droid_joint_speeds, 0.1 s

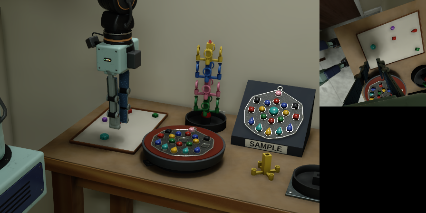R joints -19 38 -34 109 30 43 63, 492 -65 76, -1 -1 -100, 100 -8 -1, 29. Torso joints 411. Base. Camera -564 -524 575, 88 30 -38, 33 -94 2

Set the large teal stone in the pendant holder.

[-0.18, 0.25, 0.10, -0.17, 0.09, -0.06, 0.30, 0.79, 0.000, 0.000, 0.000, 0.00]
